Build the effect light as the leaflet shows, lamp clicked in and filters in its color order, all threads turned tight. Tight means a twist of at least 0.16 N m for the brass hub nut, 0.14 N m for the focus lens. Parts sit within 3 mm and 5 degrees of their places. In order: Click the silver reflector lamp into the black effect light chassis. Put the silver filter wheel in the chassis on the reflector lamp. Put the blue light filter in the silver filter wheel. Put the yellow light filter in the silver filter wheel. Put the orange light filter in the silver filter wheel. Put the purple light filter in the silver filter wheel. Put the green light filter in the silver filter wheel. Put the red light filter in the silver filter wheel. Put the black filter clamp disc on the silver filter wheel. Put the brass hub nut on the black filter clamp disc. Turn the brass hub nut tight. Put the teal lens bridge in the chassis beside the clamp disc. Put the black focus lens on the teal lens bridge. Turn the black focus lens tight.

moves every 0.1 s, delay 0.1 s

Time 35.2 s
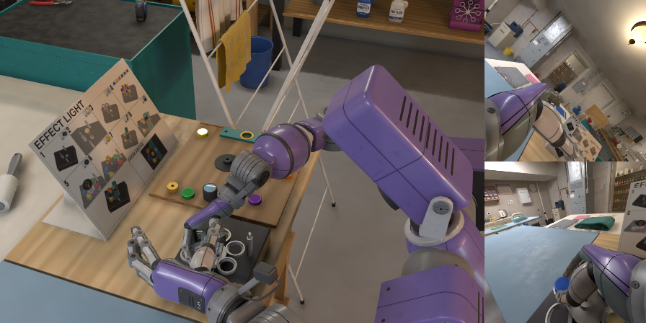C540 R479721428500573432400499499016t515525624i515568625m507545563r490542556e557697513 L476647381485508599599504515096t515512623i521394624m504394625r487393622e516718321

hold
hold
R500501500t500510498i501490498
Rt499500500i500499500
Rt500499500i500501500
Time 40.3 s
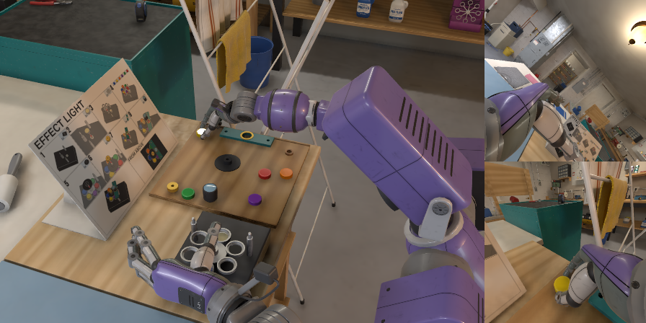C540 R470742573443582495491499600019t515522624i515569625m506543574r490541566e570699521 L476647381485508599599504515096t515512623i521394624m504394625r487393622e516718321

Rt502520495i502483495
Rm501500497r500500497
Rt502519495i503481495m500500497r500500497
Rm500500497
Rm500500497r500500497
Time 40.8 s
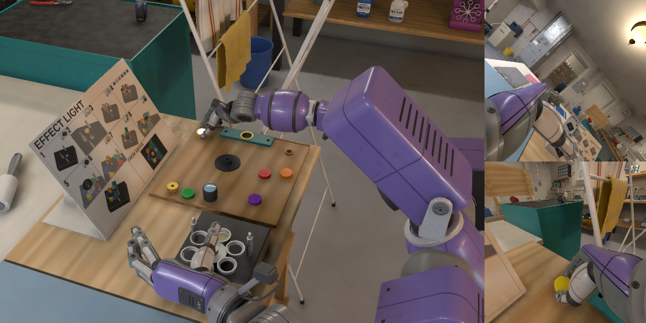C540 R470742573443582495491499600016t515525624i516568625m506543570r490541561e570699521 L476647381485508599599504515096t515512623i521394624m504394625r487393622e516718321

R500498500m500500497r500501497
R501486497
R502473492500499500500m500500497r500501497
R507470477500498500500e520486511
R510475461500496500500e527488513
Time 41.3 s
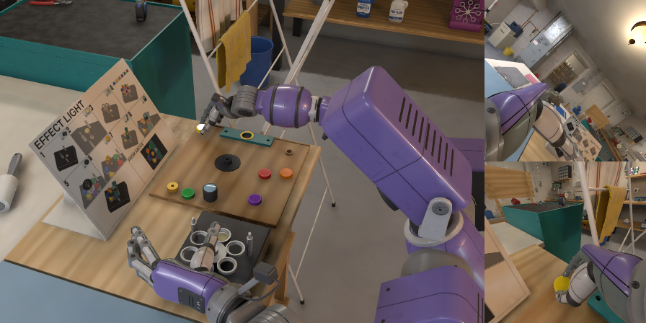C540 R471735571443582495490499600016t515525624i516568625m506543565r490542557e572697523 L476647381485508599599504515096t515512623i521394624m504394625r487393622e516718321

R513481452500495499500m500501498r500501499e527490512
R514482448500495499500
R514483447499495499500
R514483446499495500500
R514484447499495500500
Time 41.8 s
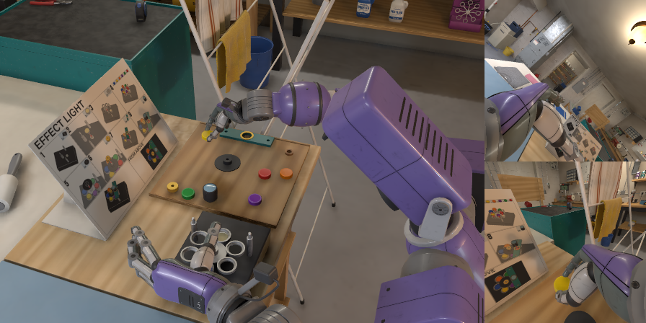C540 R478725546443582491483499599016t515525624i516568625m506544563r490543556e584692528 L476647381485508599599504515096t515512623i521394624m504394625r487393622e516718321

R513484446499495500500e507493502
R513484447500495499500e503492501
R513484446500495499500e499492500
R514484447499495499500
R513483446499495499500
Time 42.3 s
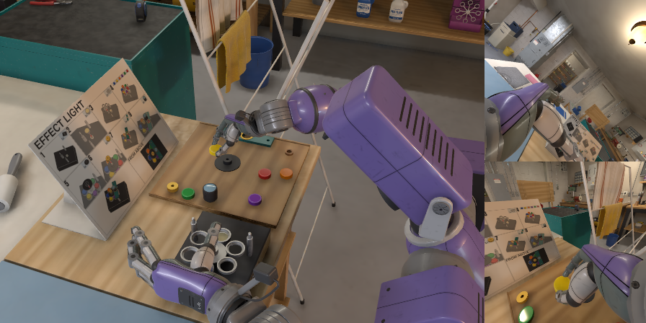C540 R485717519444582487475499597016t515525624i516568625m506544563r490543556e587689529 L476647381485508599599504515096t515512623i521394624m504394625r487393622e516718321

R513484446499495499500
R512485445500495499500
R511486444500494500500e480489493
R510488445500494500500
R509491445500495499500
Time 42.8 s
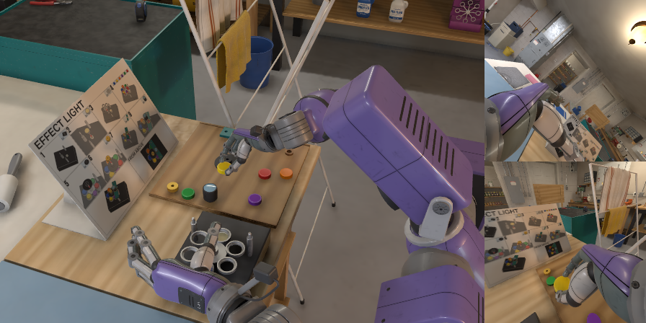C540 R491709491445582482467499594016t515525624i516568625m506544563r490543556e580686527 L476647381485508599599503515096t515512623i521394624m504394625r487393622e516718321

R507494442499495499500
R504497443499495499500e462493479
R503499442500495500500e460492475
R501502444500495500500e460495471
R499504444500494500500e461499468
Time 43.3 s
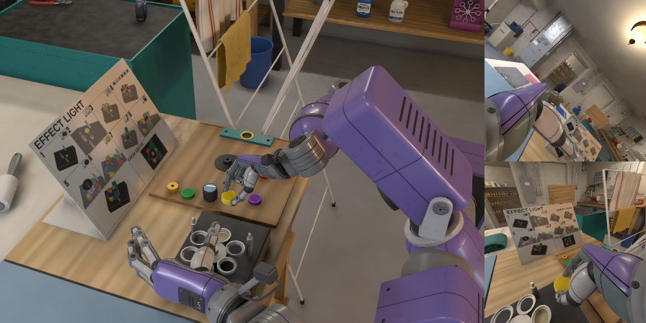C540 R494707462447582477459499591016t515525624i516568625m506544563r490543556e562682517 L476647381485508599599504515096t515512623i521394624m504394625r487393622e516718321

R498506443500494499500e463493465
R498509444500495500500e466488462
R498514450500495500500e472493465
R499519460499496500500e478503469
R499524473499497500500
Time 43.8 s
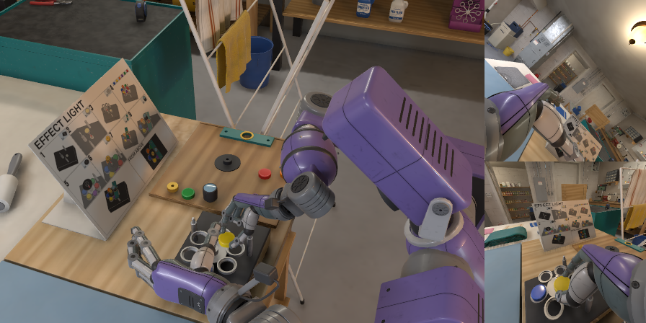C540 R493712434450582473451499587016t515525624i516568625m506544563r490543556e544678500 L476647381485508599599503515096t515512623i521394624m504394625r487393622e516718321

R500524488t503519495m500501500
R500515497
hold
R500501500
hold
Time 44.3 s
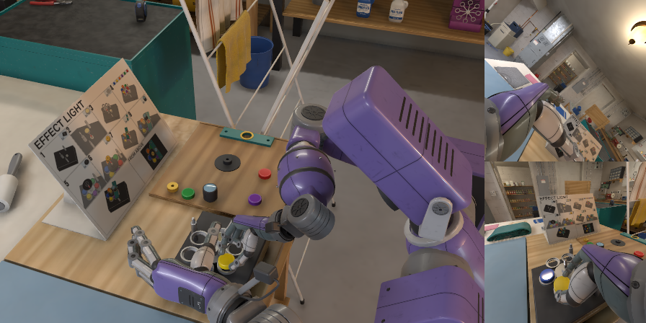C540 R493719429450582471449499586017t516525624i516568625m506545563r490543556e540683494 L476647381485508599599504515096t515512623i521394624m504394625r487393622e516718321

hold
R500502501500500499500
R500504501
R500506501
R500506501
R500504500
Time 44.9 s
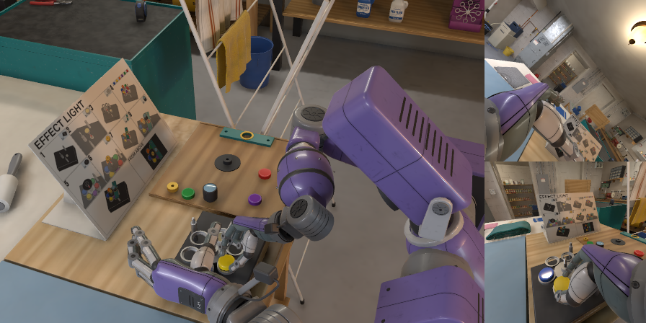C540 R493721429451582471449500586017t516525624i516568625m506545563r490543556e540684494 L476647381485508599599504515096t515512623i521394624m504394625r487393622e516718321

hold
hold
hold
R500500500t501510498i500491498
R500501500t500501500i500499500
Rt500499500i500501500
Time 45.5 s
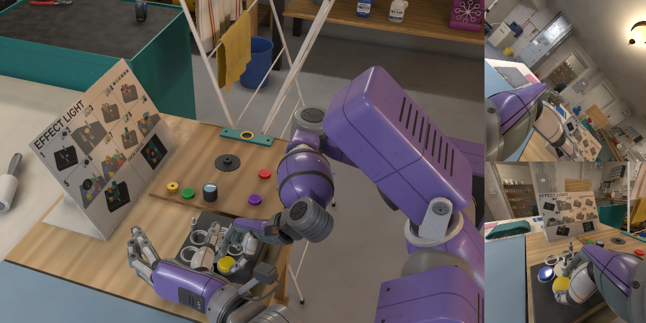C540 R493722429451582471449500586017t516525624i516568625m506545563r490543556e540685494 L476647381485508599599504515096t515512623i521394624m504394625r487393622e516718321

R500499500t500498500i501501500
R500498500t500498500i500502500
R500495501t500498500i500502500
R501486502t500498500i500502500e502489502
R503476505501501499500i500502500m500499504r500499504
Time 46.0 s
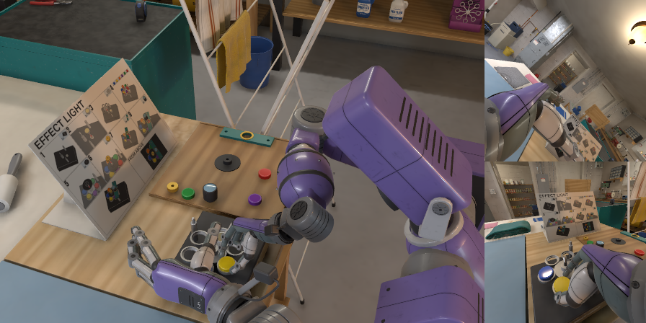C540 R493721429451582471449500586021t516522624i516571626m506545563r490543556e540684494 L476647381485508599599504515096t515512623i521394624m504394625r487393622e516718321

R509473518501504498500t499495500i499505500m500500506r500498506e510475511
R514475533501508497500i499505500m500500506r500497507e520465520
R519481544500511497500m500500506r500499505e529461527
R522486548500512496500t500499500m500499505r500500504e534466528
R522491549500512496500m500499504e536478530
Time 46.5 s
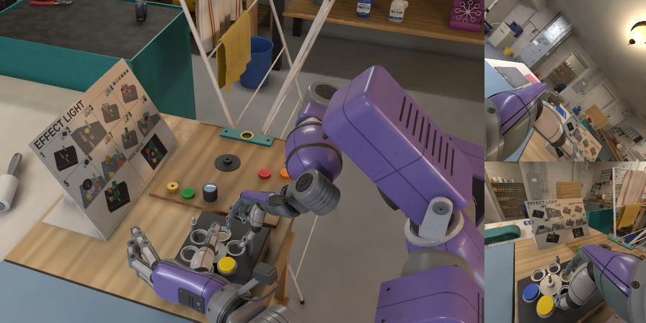C540 R498710441451584477458501591029t515517624i515577626m506545570r490540563e548671502 L476647381485508599599503515096t515512623i521394624m504394625r487393622e516718321

R522497549501512495500r500500502e536484527
R522502549501512495500m500500501e536491526
R522506549501512496500e536500526
R521510549501512496500e535509526
R521514549501512495500e535513524
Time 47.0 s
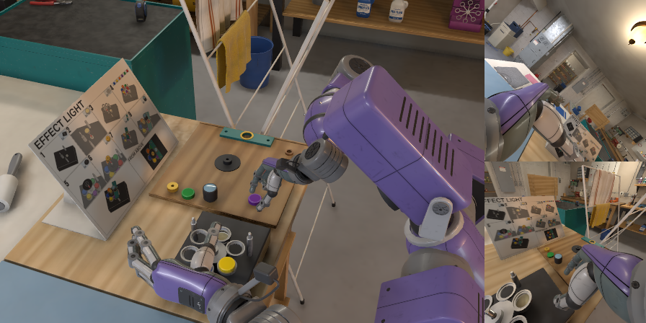C540 R510709466453587487478503597029t515516624i515577626m506544574r490540566e566664516 L476647381485508599599504515096t515512623i521394624m504394625r487393622e516718321

R520516546501512496500e534515522
R521518546501511496500e535517518
R520519546501511496500e536516516
R520521547501512496500
R520521546501512496500
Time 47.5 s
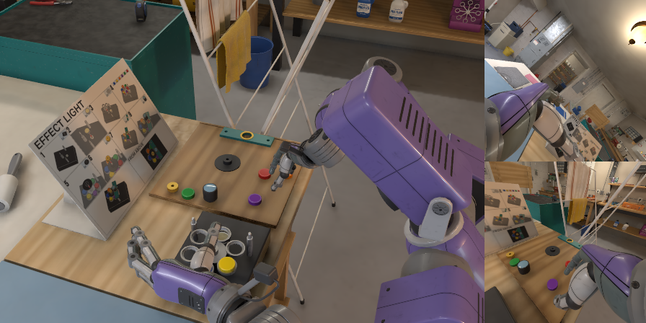C540 R521717491458591497498502600029t515516624i515577626m506544574r490540566e585672527 L476647381485508599599504515096t515512623i521394624m504394625r487393622e516718321

R521521546501511496500
R520520546501511496500
R520520546501511496500
R517518540501510497500
R514515532501508498500
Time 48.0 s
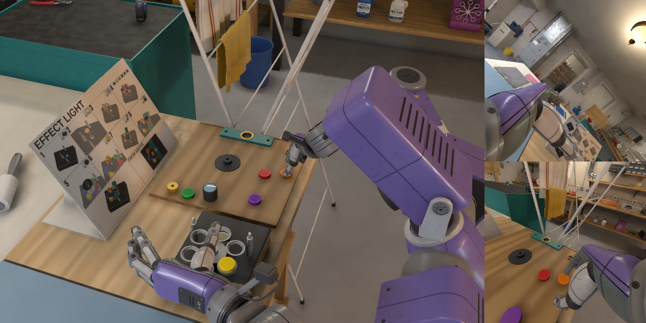C540 R531728515464593506518501598029t515516624i515577626m506544574r490540566e604681531 L476647381485508599599504515096t515512623i521394624m504394625r487393622e516718320

R508509519500505499500
hold
hold
R500500499
R500501500
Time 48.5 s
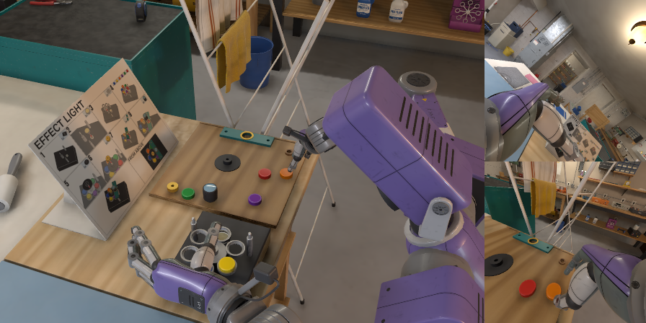C540 R535732524467594508525500597029t515516624i515577626m506544574r490540566e610684531 L476647381485508599599504515096t515512623i521394624m504394625r487393622e516718320

R498508500501500499500
R495516501e492500501
R493519501e490499501
R493517501t500503500i500497500
R495515501t500509500i500491500
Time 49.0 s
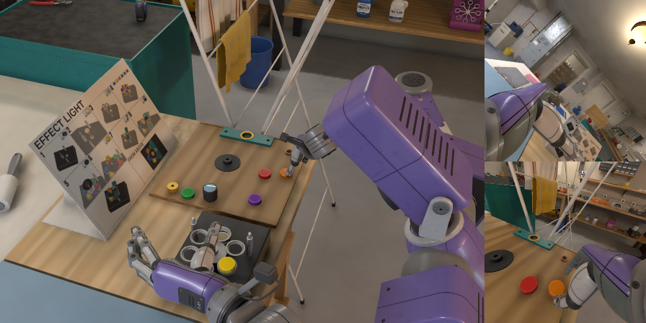C540 R534737524468594509525499597029t515516624i515577626m506544574r490540566e607684531 L476647381485508599599504515096t515512623i521394624m504394625r487393622e516718320

R496513501t500502500i500496500
R497508501t500507499i500494499m500500499r500500499
Rt500501500i500497500m500500501r500499500
Rt500504500i500495500r500500501
Rt500502500i500497500m500500501r500500501
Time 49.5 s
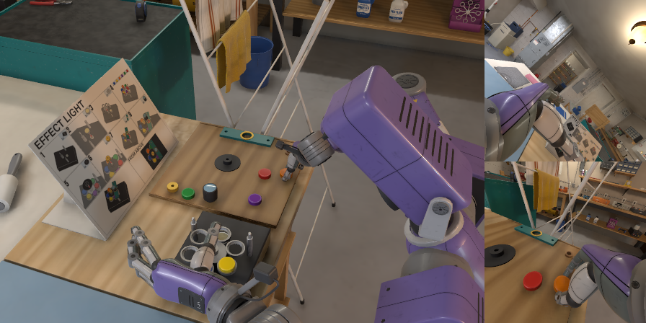C540 R532742525467594509525499597019t515523624i515570625m506544574r490540566e605685531 L476647381485508599599504515096t515512623i521394624m504394625r487393622e516718321

Rt501510498i501490498m500500498r500501498
Rt501517496i502484495m500500497r500500497
Rt501519495i502482494m500500497r500500497
Rt501521495i502480494m500500497r500500497
Rt502521494m500500497r500500497
Rm500500497r500500497
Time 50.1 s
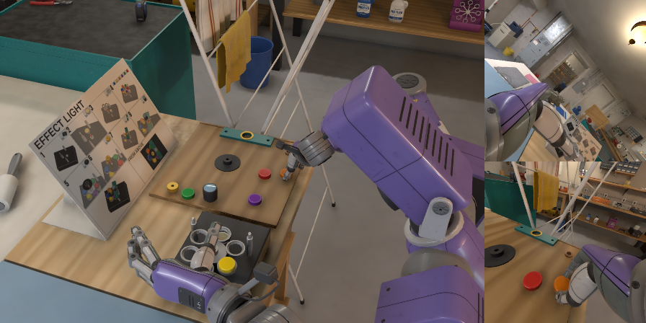C540 R532742525467594509525499597016t515524624i515567625m506544570r490540562e605685531 L476647381485508599599504515096t515512623i521394624m504394625r487393622e516718320

R500498500i503481494m500500497r500500497
R498486498500499500500
R495474493500497500500m500500497r500501497
R487471480500492500500
R478476467501487500500m500500497r500501498
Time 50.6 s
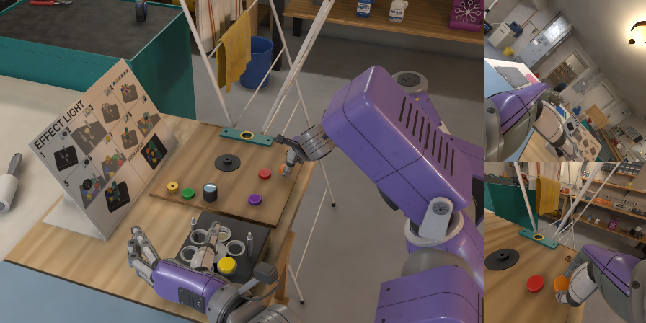C540 R530735523467594508523499597016t515525624i515568625m507544566r490541558e605684531 L476647381485508599599504515096t515512623i521394624m504394625r487393622e516718321

R471481458501483500500e466485495
R469484455501482499500m500501498r500501499e462483493
R469485455500482499500e463483491
R470485456500482500500
R469485455500481500500
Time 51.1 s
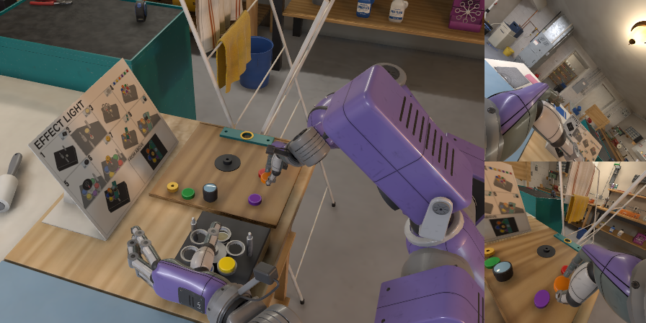C540 R516726501467594499493498600016t515525624i515568625m507545563r490542556e589676529 L476647381485508599599504515096t515512623i521394624m504394625r487393622e516718321

R469485455500482500500
R469485454500482500500e466485482
R469485455500482500500
R470485455501481500500
R469485455500481500500t501519495r500501499
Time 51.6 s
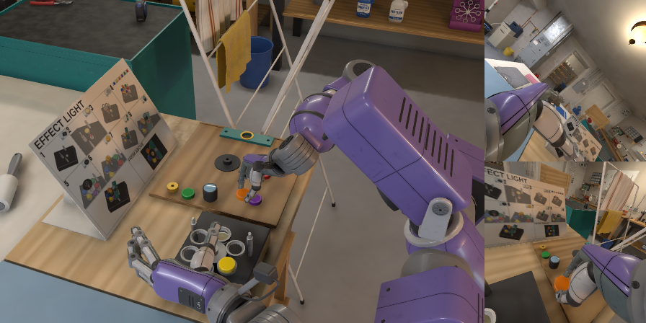C540 R500719478469595490462497592016t515525624i515568625m507545563r490542556e571670520 L476647381485508599599504515096t515512623i521394624m504394625r487393622e516718320

R469485456500482500500e472490477
R469485455500482501500e474490477
R470485456501482501500e476490476
R469486455500482500500e476494475
R470489457500482500500e478495475
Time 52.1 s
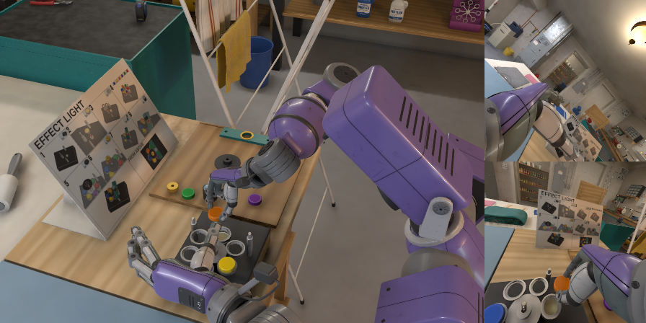C540 R484711455474595482435496575017t515525624i515568625m507545563r490543555e556665509 L476647381485508599599504515096t515512623i521394624m504394625r487393622e516718320

R471494459500483501500
R476506466500486501500
R483519476500490501500
R491525487500494501500
R496524495
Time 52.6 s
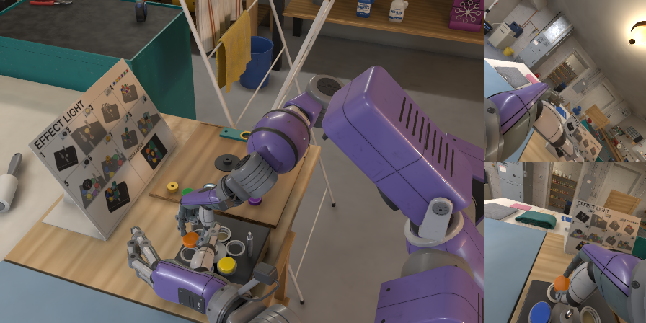C540 R472714437479595477418496557017t515525624i515568625m507545563r490543555e546666498 L476647381485508598599503515096t515512623i521394624m504394625r487393622e516718320

R499515499
R500506501
hold
hold
R500503500
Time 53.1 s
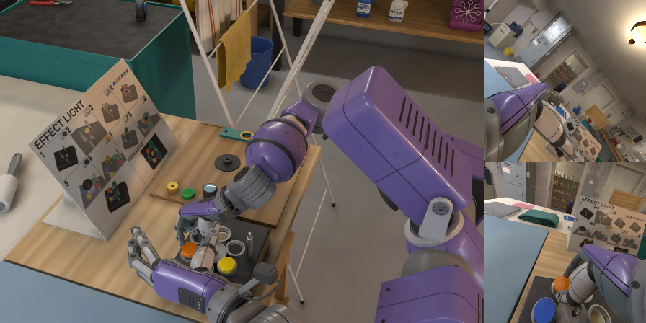C540 R472719437479595476418496557017t515525624i515568625m507545563r490543555e544670497 L476647381485508599599504515096t515512623i521394624m504394625r487393622e516718320

R500505501499500499500
R500507501
R500506501
hold
hold
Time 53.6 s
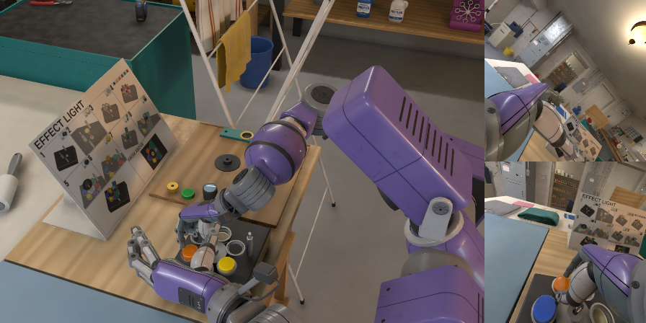C540 R472721437480595476418497557017t515525624i515568625m507545563r490543555e544672498 L476647381485508599599504515096t515512623i521394624m504394625r487393622e516718321

hold
R499500500t500510498i502490498
R499501500t499500500i500499500e500497499
Rt500499500i500501500
R500499500t501499500i500502500
R501498500t501499500i500502500
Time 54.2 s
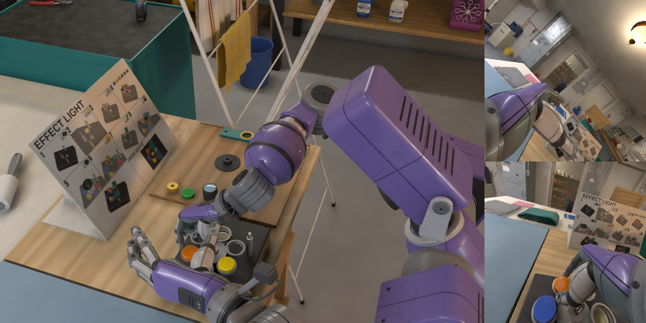C540 R472722437480595476418497557019t514523624i515570625m507545563r490543555e544671498 L476647381485508599599504515096t515512623i521394624m504394625r487393622e516718321

R500495500t500498500i500502500
R501486501t500497500i500503500
R503476505t500498500i500502500m500499503r500499503
R511472518498501501500t500495500i500505500m500500506r500499505
R519475531497503502500m500500506r500499505e528489529
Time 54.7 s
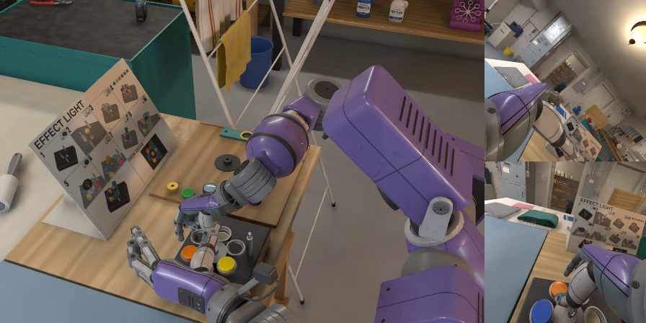C540 R473715438479595475418497557023t515520624i515573625m507544565r490543557e545669498 L476647381485508599599504515096t515512623i521394624m504394625r487393622e516718321

R526481543496503503500m500500506r500499505e538494538
R528489545495503503500m500499505r500499505e542504540
R528498547495503503500m500499504r500499504e546511540
R528507547495504502500r500499503e548514536
R528514546495503502500r500499502e550519532
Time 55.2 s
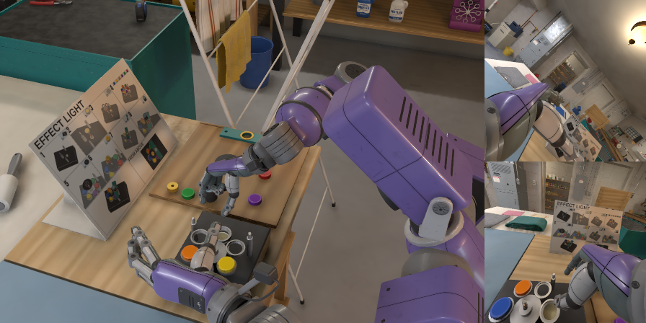C540 R486708460472591469421497561029t515516624i515577625m507543573r490541564e564668516 L476647381485508599599504515096t515512623i521394624m504394625r487393622e516718321

R528519545496503502500m500500501e553522529
R527522544496503503500e554521523
R526525543496503503500
R526526542496503503500
R526527542495503502500
